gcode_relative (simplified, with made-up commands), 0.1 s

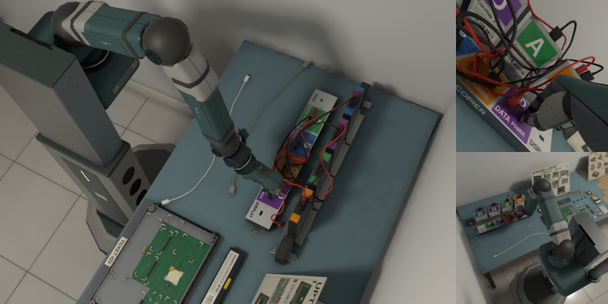R 33 -553 53, -11 -10 -99, 6 -99 10, 0, tips 15 38 125, 16 54 126, 6 45 63. Base. Camera -459 -809 1431, 36 28 -89, 49 -87 -7

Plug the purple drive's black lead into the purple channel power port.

G91 G1 X-0.7 Y0.1 Z-0.4 A-0.1 B-0.3 C-0.8 S0.3
